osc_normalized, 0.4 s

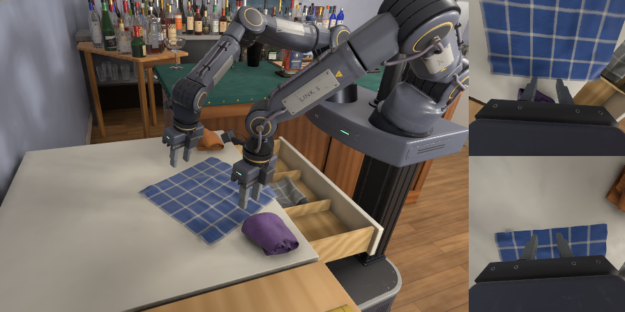R 648 -98 837, 10 -22 -97, -91 -41 0, 38. L 537 148 836, 3 -8 -100, -92 -40 0, 38. Base. Camera 837 680 1301, -37 -79 -49, -91 41 4

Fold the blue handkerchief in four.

[-0.006, -0.007, -0.181, 0.000, 0.000, 0.000, 0.32, -0.004, -0.012, -0.190, 0.000, 0.000, 0.000, 0.31, 0.000, 0.000, 0.000]
